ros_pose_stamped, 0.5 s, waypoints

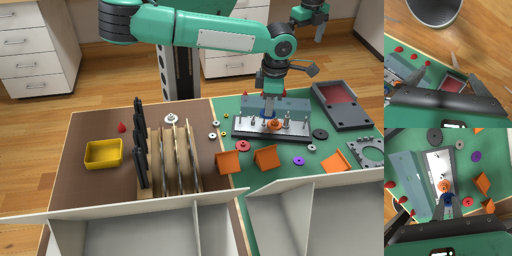R 616 -27 92, 0 -1 -100, 82 -58 1, 18. L 451 218 153, 0 0 -100, 0 100 0, 110. Camera 1158 -494 673, -67 29 -68, 43 90 -5
right_pose: {position: {x: 0.6161, y: -0.0273, z: 0.0919}, orientation: {x: 0.888, y: 0.460, z: 0.000, w: 0.004}}
right_gripper: {position: 0.0185}
left_pose: {position: {x: 0.4506, y: 0.2179, z: 0.1533}, orientation: {x: 0.000, y: -1.000, z: 0.000, w: 0.001}}
left_gripper: {position: 0.1100}

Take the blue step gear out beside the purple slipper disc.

right_pose: {position: {x: 0.6989, y: -0.0188, z: 0.0456}, orientation: {x: 0.888, y: 0.460, z: -0.001, w: 0.004}}
right_gripper: {position: 0.0000}
left_pose: {position: {x: 0.4510, y: 0.2181, z: 0.1530}, orientation: {x: 0.000, y: -1.000, z: 0.000, w: 0.001}}
